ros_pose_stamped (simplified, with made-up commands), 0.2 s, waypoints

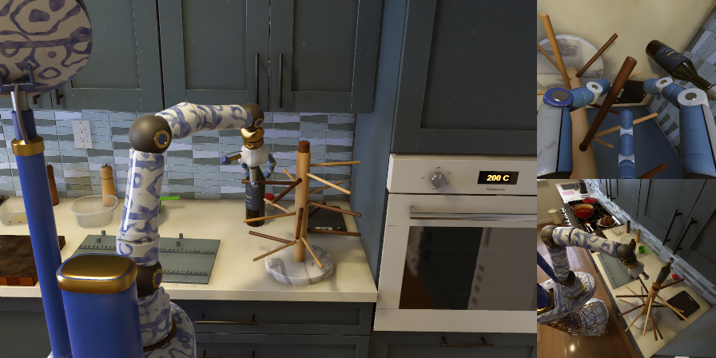R 493 -250 302, 44 -4 -89, 89 -8 45, 46, tips 0 -31 147, 27 16 147, -27 15 147. Base. Camera -969 -372 906, 92 5 -38, 6 -100 1
pose: {position: {x: 0.4928, y: -0.2496, z: 0.3018}, orientation: {x: 0.718, y: 0.658, z: 0.155, w: 0.168}}
gripper: {position: 0.0461}
thumb: {thumb_x: 0.0000, thumb_y: -0.0310, thumb_z: 0.1471}
index: {index_x: 0.0271, index_y: 0.0159, index_z: 0.1468}
middle: {middle_x: -0.0266, middle_y: 0.0155, middle_z: 0.1466}
base: {forward: 0.0000, left: 0.0000, turn_left: 0.000}

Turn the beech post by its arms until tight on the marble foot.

pose: {position: {x: 0.5564, y: -0.2717, z: 0.3008}, orientation: {x: 0.844, y: 0.477, z: 0.120, w: 0.213}}
gripper: {position: 0.0465}
thumb: {thumb_x: 0.0000, thumb_y: -0.0305, thumb_z: 0.1470}
index: {index_x: 0.0275, index_y: 0.0161, index_z: 0.1469}
middle: {middle_x: -0.0262, middle_y: 0.0151, middle_z: 0.1465}
base: {forward: 0.0000, left: -0.0001, turn_left: 0.000}
